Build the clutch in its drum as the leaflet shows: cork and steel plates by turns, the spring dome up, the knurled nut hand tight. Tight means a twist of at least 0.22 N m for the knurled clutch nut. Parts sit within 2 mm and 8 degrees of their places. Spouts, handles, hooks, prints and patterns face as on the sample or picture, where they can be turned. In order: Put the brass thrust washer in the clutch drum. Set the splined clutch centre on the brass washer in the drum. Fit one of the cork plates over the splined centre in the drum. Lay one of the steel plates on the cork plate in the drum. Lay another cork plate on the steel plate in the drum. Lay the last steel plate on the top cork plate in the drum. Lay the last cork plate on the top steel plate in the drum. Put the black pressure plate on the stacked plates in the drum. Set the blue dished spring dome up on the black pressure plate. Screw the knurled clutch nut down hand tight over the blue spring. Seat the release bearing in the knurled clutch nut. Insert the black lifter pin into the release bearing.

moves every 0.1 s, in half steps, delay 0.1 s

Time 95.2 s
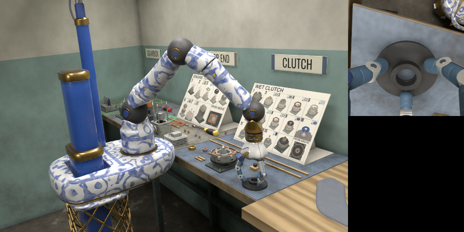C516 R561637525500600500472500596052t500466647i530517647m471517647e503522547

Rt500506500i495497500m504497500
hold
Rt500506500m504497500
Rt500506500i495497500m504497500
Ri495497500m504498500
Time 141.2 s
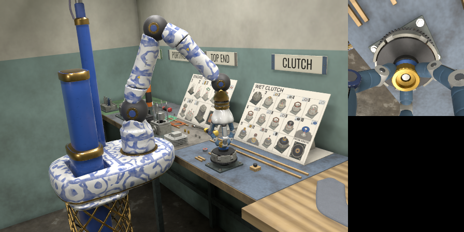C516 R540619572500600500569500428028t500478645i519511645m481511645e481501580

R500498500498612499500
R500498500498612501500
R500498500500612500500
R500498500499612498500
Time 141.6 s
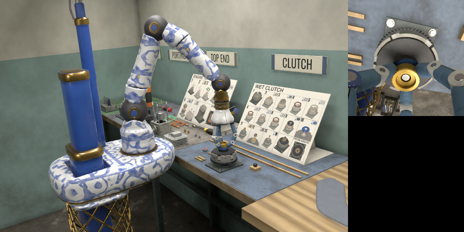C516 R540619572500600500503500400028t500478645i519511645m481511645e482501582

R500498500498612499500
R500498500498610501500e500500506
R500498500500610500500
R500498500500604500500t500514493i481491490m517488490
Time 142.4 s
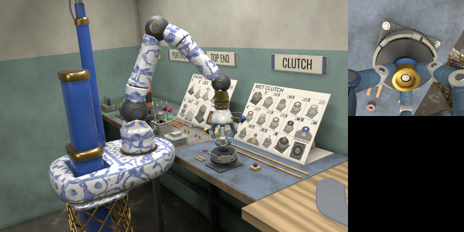C516 R540619572500600500407500464031t500476646i520511646m479512646e482501586

Rt500498500i501501500m499501500
Rt500495500i505503500m496502500
Rt500495500m495503500
Rt500495501i505503501
Rm497502501
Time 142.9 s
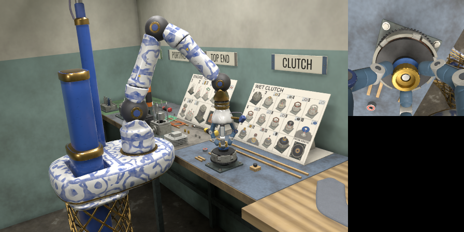C516 R540619572500600500407500464042t500471646i525514646m475514646e482501586

R500500500500492500500
R500500500502454499500
R500500500502412499500
R499498498500392500500
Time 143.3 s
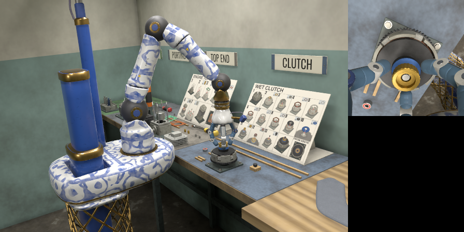C516 R540619572500600500418500443046t500469647i527515647m473516647e482501584

R500498500500388500500
R500500500501390502500
R499500498501390502500
R500500500502388499500
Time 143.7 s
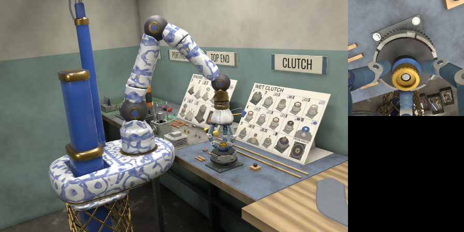C516 R540619572500600500487500401046t500469647i527515647m473516647e481501582

R500500500502388499500
R500500500500388500500
R500500500501388502500
R500500500501388502500
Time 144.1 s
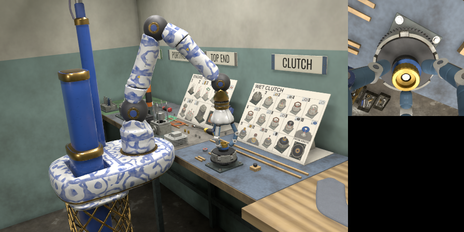C516 R540619572500600500565500424046t500469647i527515647m473516647e481501579

R500500500502390499500
R500498500502388499500
R500498500500388500500
R500500500501388502500
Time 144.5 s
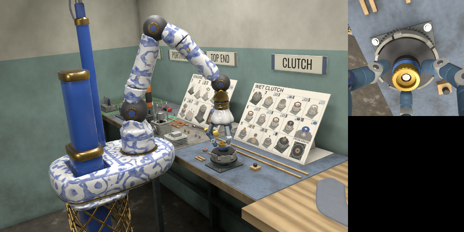C516 R540619572500600500600500498046t500469647i527515647m473516647e480501577

R500500500501388502500
R500500500500388500500
R500500500500390500500
R500500500500390500500
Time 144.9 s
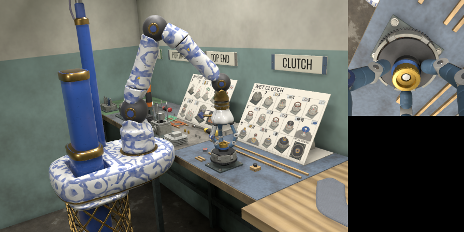C516 R540619572500600500569500573046t500469647i527515647m473516647e480501575

R500500500502388499500
R500500500501388502500
R500500500501388502500
R501500502500388500500
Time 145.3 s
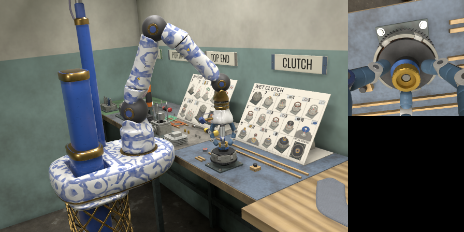C516 R540619572500600500482500598046t500469647i527515647m473516647e480501572

R500498500502388499500e497502480
R500498500502388499500
R500500500500390500500t500503500i498499500m503498500
R500500500500390500500t500509500i493496500m508495500
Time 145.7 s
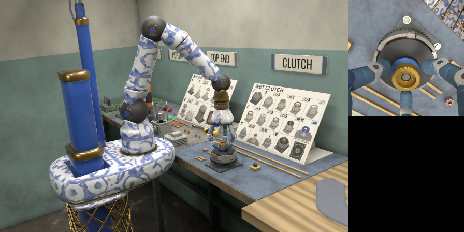C516 R540619572500600500421500561046t500469647i527515647m473516647e480501569

R500500500500396500500t500505500i497498500m503498500
R500500500500434500500t500507498i491495497m509495497
R500500500500476500500t500502500i498499500m502499500
Rt500501500i496498500m504498500
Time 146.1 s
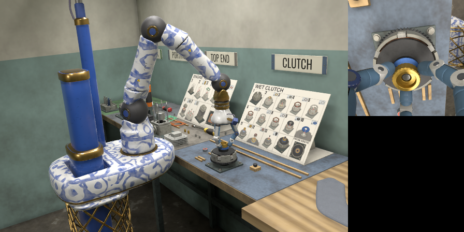C516 R540619572500600500400500505032t500476646i521512646m479512646e480502567

Rt500507498i492495497m508495497
Rt500514494i484490492m517490491
Rt500515493i483489490m519490490
R500500500500508500500t500517492i480488488m521489488
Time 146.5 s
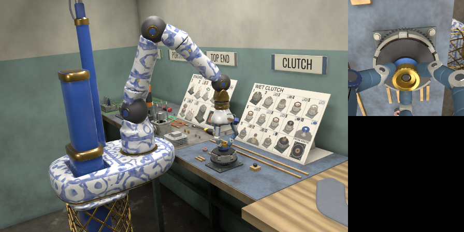C516 R540619572500600500400500506029t500478646i520511646m480511646e480502567

R500498500500544500500t500518491i478487487m523487486
R500498500500584500500
R500498500500604500500t500520490i475487485m524484485
R500498500500606500500t500522488i472486482m526482482
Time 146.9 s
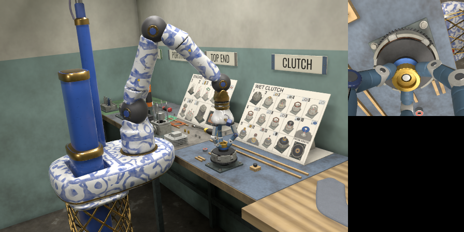C516 R540619572500600500416500554028t500478646i520510646m482512645e480501569

R500498500500606500500t500525487i469484479m529481479
R500498500498608501500t500526486i467484478m529480478
R500498500498608501500t500525486
R498498501500606500500
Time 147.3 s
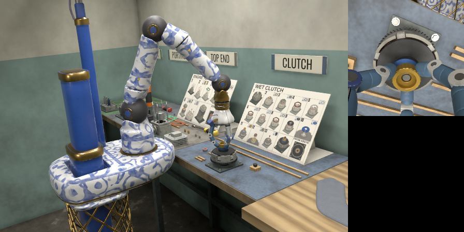C516 R540619572500600500490500600027t500479645i520510645m482512645e480501572

R498498501500606500500
R500498500500608500500
R500498500498608501500
R500498500498606501500
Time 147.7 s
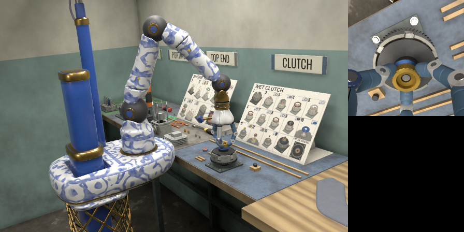C516 R540619572500600500565500576027t500479645i520510645m482512645e481501575

R500498500499606498500
R500498500499608498500
R500498500500608500500
R500498500500606500500
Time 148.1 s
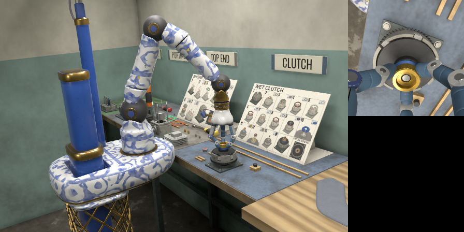C516 R540619572500600500599500516027t500479645i520510645m482512645e481501577

R500498500498606501500e499500504
R500498500498608501500i467485478m529479478
R500498500499608498500
R500498500499608498500
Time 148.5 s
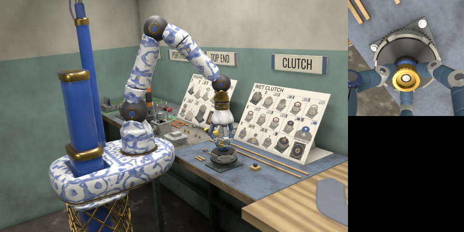C516 R540619572500600500580500440027t500479645i519511645m481511645e481501579

R500498500500606500500
R499498498500602500500
R499498498498580501500
R500498500498554501500
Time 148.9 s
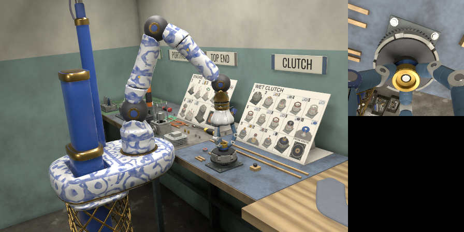C516 R540619572500600500517500401027t500479645i519511645m481511645e481501581

R500498500500542500500
R499498498500540500500
R499498498500538500500
R499498498500538500500
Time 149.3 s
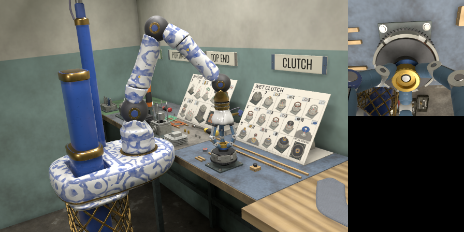C516 R540619572500600501487501401027t500478646i519511645m481510645e482501582

R500498500498538501500
R500498500498538501500
R499498498500540500500
R499498498500540500500
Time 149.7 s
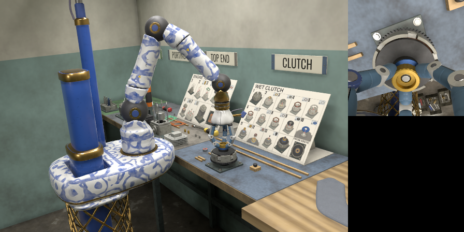C516 R540620572500600500462500407027t500478645i518511645m481510645e482501583

R499496498500538500500
R500496500499538498500
R500498500498540499500i469483478m531481478
R500498500498540501500
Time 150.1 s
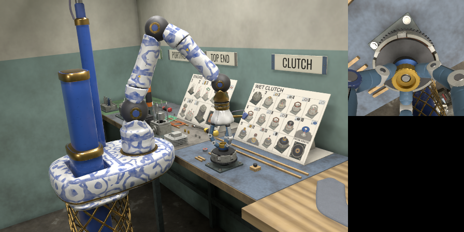C516 R540620572500600500437500422027t500479645i519509645m482512645e482501585

R499498498500540500500
R499498498500538500500i467488478m527476478
R499496498500528500500
R499496498500520500500i465491478m524473478
